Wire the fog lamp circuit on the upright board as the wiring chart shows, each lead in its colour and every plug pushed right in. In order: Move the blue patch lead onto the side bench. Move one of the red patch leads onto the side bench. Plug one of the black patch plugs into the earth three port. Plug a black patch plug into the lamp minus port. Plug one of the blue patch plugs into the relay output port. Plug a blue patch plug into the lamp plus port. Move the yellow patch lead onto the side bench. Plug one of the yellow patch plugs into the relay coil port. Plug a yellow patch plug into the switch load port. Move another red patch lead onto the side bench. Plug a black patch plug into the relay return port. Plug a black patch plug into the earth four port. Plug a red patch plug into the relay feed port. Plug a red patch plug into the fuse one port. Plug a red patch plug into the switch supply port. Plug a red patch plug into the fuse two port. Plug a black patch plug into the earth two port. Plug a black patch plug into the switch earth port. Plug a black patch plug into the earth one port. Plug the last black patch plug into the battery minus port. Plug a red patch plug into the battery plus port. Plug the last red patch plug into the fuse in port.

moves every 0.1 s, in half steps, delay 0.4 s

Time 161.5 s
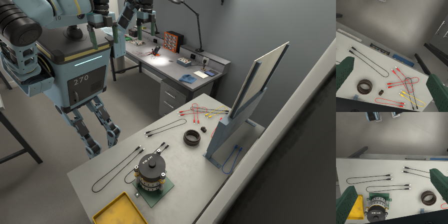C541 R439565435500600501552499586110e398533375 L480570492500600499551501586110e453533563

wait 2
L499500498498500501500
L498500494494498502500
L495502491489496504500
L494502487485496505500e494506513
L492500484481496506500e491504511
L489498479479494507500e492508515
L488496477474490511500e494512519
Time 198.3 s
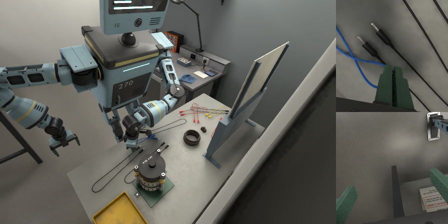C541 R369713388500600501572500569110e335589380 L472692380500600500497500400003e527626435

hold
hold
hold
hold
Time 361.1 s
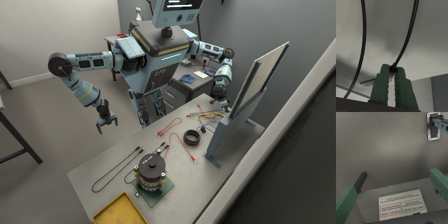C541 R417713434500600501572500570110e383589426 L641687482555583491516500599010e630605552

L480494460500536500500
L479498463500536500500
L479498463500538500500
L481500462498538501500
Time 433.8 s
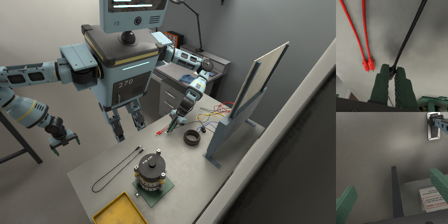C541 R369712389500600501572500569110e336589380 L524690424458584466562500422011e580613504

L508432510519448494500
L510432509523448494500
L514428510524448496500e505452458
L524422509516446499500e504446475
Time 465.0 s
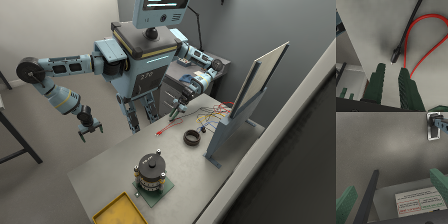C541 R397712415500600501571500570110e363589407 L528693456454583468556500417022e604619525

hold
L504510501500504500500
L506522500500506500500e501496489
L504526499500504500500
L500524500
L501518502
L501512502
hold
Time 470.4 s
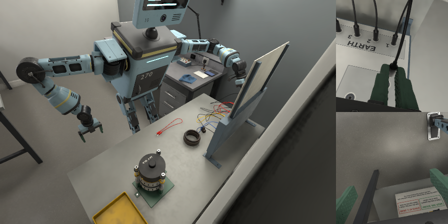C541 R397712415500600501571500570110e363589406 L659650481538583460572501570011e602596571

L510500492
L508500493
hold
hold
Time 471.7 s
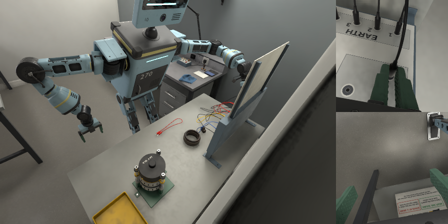C541 R396712416500600501571500570110e363589406 L665650474537584461572501570011e605595562

L495498504
hold
hold
L498498501500500500500
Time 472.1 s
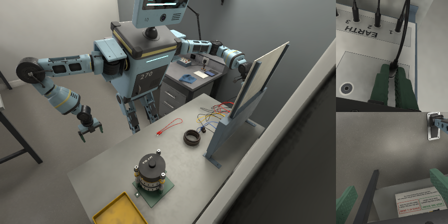C541 R397712415500600501571500570110e363589406 L667650473538584461572501570011e605595560

hold
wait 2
L500500500
hold
hold
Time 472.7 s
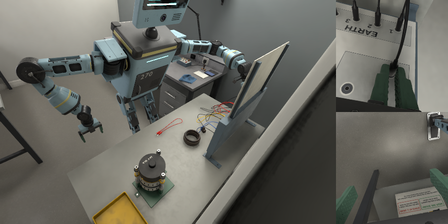C541 R397712415500600501571500570110e363589406 L667650473539583460572500570011e605596561

hold
L500500500500500500510
L500500500500500500507
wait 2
L491494503
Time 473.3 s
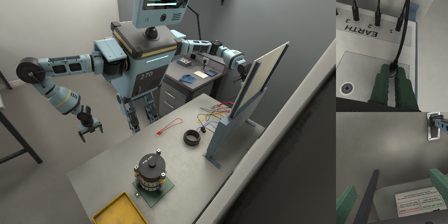C541 R397712415500600501571500570110e363589406 L667650473539583460572500570011e605596561

L462474513500506500500
L428458518500512500505
L398470505500520500500
L381494485503526501500
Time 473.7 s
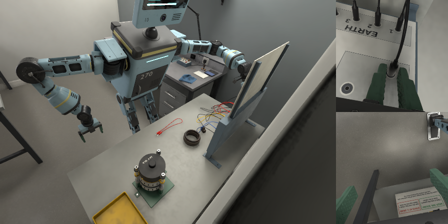C541 R397712415500600501571500570110e363589406 L666649473539583460572500570018e605596561

L377506472503532501500
L376510464500534500500
L376520459500532500500e503500495
L378530457501532502500
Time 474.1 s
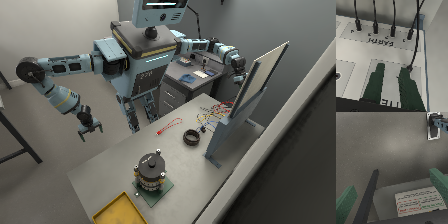C541 R396712416500600501571500570110e363589406 L649643475534583456579500562023e602594570

L382534456501534502500
L385540459501532502500
L385542459500532500500
L385542459500532500500e517518450
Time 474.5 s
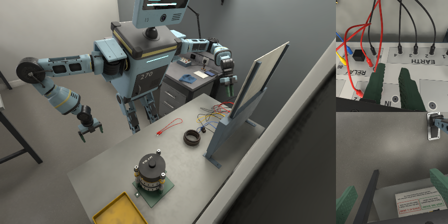C541 R396712415500600501571500570110e363589406 L623646467524583450591499541023e601594572

L385542459500532500500e518516441
L387542458500532500500
L387542460501530502500
L387542460501530502500
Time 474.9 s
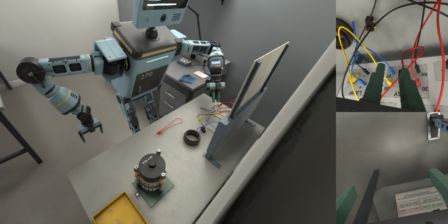C541 R397712415500600501571500570110e363589406 L598655458510583446598500518023e604598565

L385542461500532500500
L385542461500532500500e496540408
L387542460500530500500e489538405
L389540459500530500500e481540401
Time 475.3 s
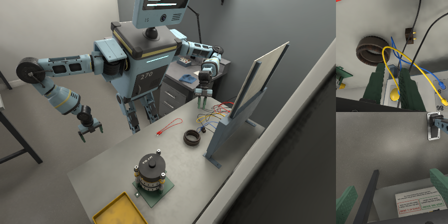C541 R397712415500600501571500570110e363589406 L573664449497583445600500495023e607603550

R499500498 L387542460500532500500e473542401
L387542460500532500500e465542402
L387540460498530501500e457538403
L390542461500530500500
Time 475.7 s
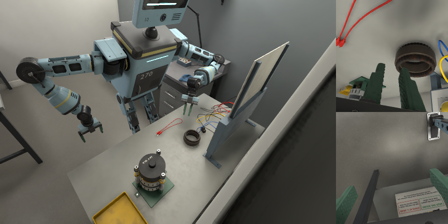C541 R397712415500600501571500570110e363589406 L548673440485583447596500472023e606612530

L396540461500528500500
L408542466500524500500
L435546478498518501500
L465544489498510501500
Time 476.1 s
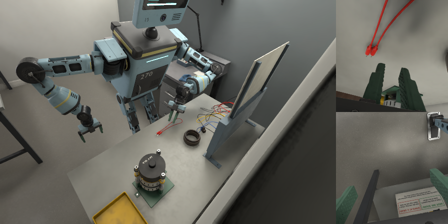C541 R396712415500600501571500570110e363589406 L523682431472583452587500450023e599621509

L488528496500504500500
hold
hold
hold
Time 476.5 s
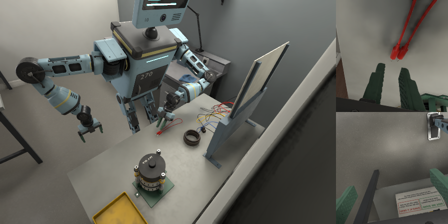C541 R396712415500600501571500570110e363588406 L506692425465583457577500437023e588628493

hold
hold
L501498502
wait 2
L499502498500500500497
L492506488
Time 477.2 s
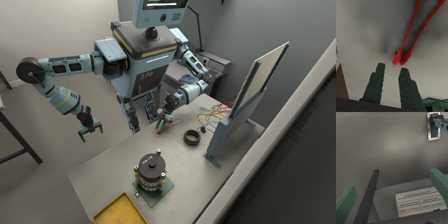C541 R396712415500600501571500570110e363589406 L505694425464583457577500436023e586630492

L480510477500502500495e482500477
R500500500 L476512472e476502472
L478512474498502501500e477504476
L487514486e485508488
L494516496
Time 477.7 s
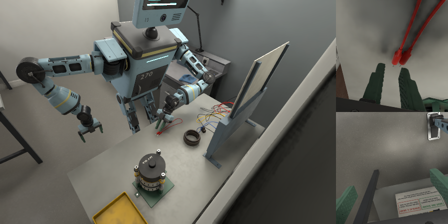C541 R397712415500600501571500570110e363589406 L505694424465583457577500436023e585630492

L500516500
L500514500500500500505
L504510499
L505504496500500500515
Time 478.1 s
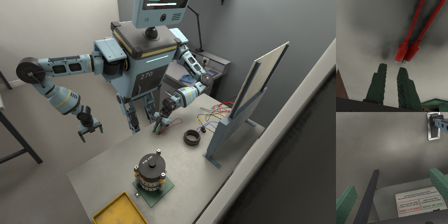C541 R396712415500600501571500570110e363589406 L500697419464583457576500435018e581631487

L510502492
L510500492500500500497
L506500494
L503500497500500500487
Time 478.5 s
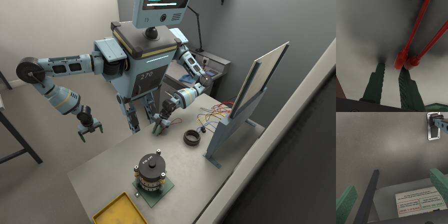C541 R397712415500600501571500570110e363589406 L500700419463583457576500435022e580633487

L497500503
L494500508
L500500513
L510500516
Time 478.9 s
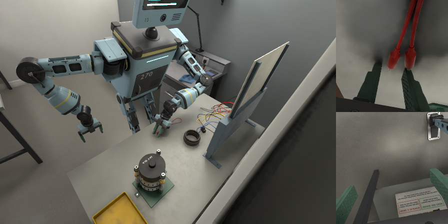C541 R397712415500600501571500570110e363589406 L502700417464583457576500435032e580632487

L518500521
L518500523
L518500521
L513502514
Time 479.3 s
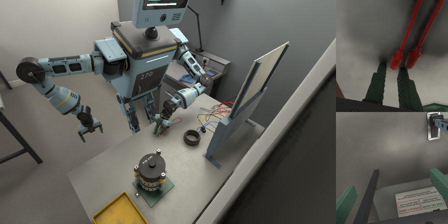C541 R396712415500600501571500570110e363589406 L502700419464583457576499435019e581632488

L507504508
L501506504
L500506500
hold
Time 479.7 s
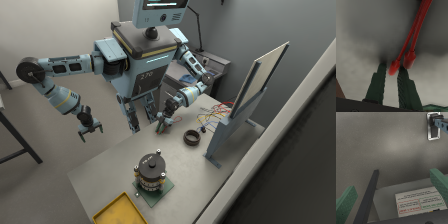C541 R397712415500600501571500570110e363589406 L505700423464583457576500435019e584632492

hold
L500506500502500499482
hold
hold
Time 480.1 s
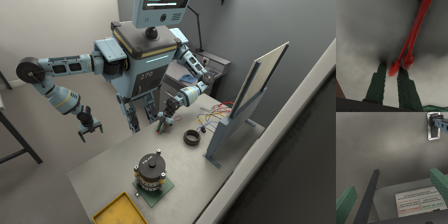C541 R397712415500600501571500570110e363588406 L506700424463583457576500435018e585632493

hold
hold
hold
L500464500500496500500
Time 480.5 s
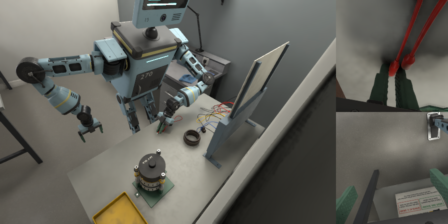C541 R396712415500600501571500570110e363589406 L506700424463583458576500434011e585632493

L500422500500490500500e515468495
L500394500500478500500e515462489
L496388501502468499500e508468485
L496384501502464499500e499470477
L497380499500462500500e492466469
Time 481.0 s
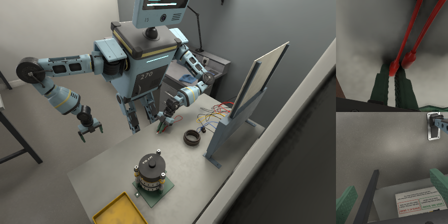C541 R396712415500600501571500570110e363589406 L506698425464583457576500435011e586632493

L499382498500458500500e486462458
L497384499500458500500e479454450
L498384501502458499500
L498384501502458499500
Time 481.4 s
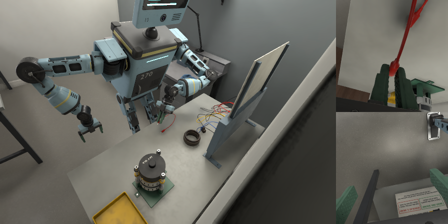C541 R397712415500600501571500570110e363588406 L506673425474583451588500453011e588624490

L497392499502462499500
L497406499500466500500e468430454
L498442501500480500500e483444474
hold
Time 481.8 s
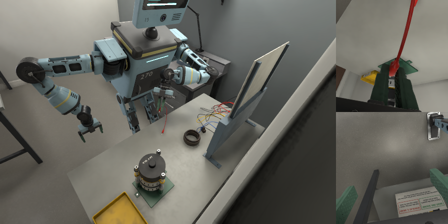C541 R397712415500600501571500570110e363588406 L507648425490583445599500483011e584614481

L502498499500498500500
hold
L499500498
hold
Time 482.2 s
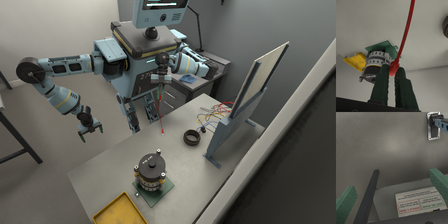C541 R396712415500600501571500570110e363588406 L506629425504583444600500506011e578602472

B500501500
B500505500
B500512500
B501520500
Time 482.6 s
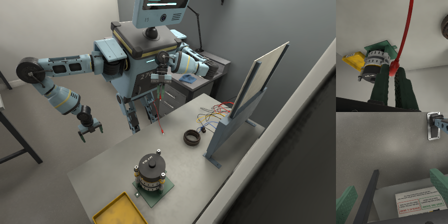C541 R397712415500600501571500570110e363589406 L506628425504583444600500507011e577601471

B501526500
L503500503 B501530500
B501532500
B501532500
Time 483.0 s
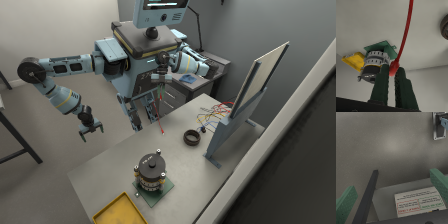C541 R398712417500600501571499570110e365589408 L507629426504583444600500507011e579601473

B501530500
B500525500
B500519500
B500512500
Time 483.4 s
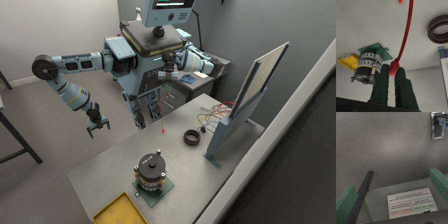C541 R407712425500600501571500570110e374589416 L517628435504583444600500507011e588601481

hold
hold
hold
hold
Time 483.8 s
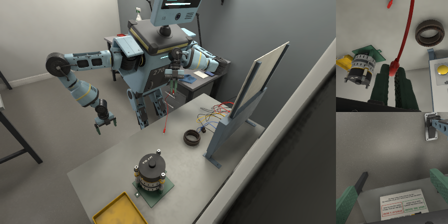C541 R416712433500600500571500570110e382589424 L526628443504583444600500507011e596601489

hold
hold
hold
hold
